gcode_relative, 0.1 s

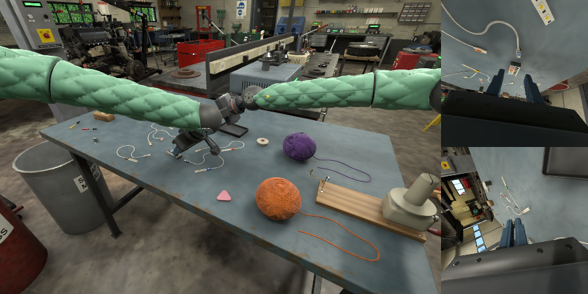R 896 -62 97, 43 74 -52, -26 -44 -86, 5. L 745 53 47, 47 44 -77, -69 73 0, 42. Camera 149 -13 446, 83 -11 -55, -13 -99 0

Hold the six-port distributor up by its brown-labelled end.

T1 G91 G1 X0.0 Y-0.4 Z-0.1 A0.0 B0.0 C0.0 S0.0
T2 G91 G1 X0.6 Y0.6 Z-0.7
